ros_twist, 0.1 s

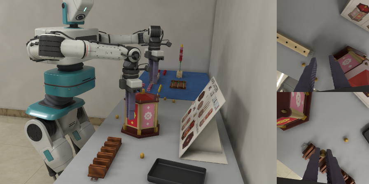R 481 -216 152, 1 0 -100, 70 -71 1, 16. L 455 161 221, 0 0 -100, 75 -67 0, 32. Base. Camera 869 -1168 559, -33 90 -28, 93 36 3

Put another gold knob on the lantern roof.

right_twist: {linear: {x: -0.099, y: 0.173, z: 0.133}, angular: {x: 0.00, y: 0.00, z: 0.00}}
right_gripper: {position: 0.000}
left_twist: {linear: {x: -0.006, y: 0.207, z: -0.097}, angular: {x: 0.00, y: 0.00, z: 0.00}}
left_gripper: {position: 0.032}
cmd_vel: {linear: {x: 0.000, y: 0.000}, angular: {z: 0.00}}
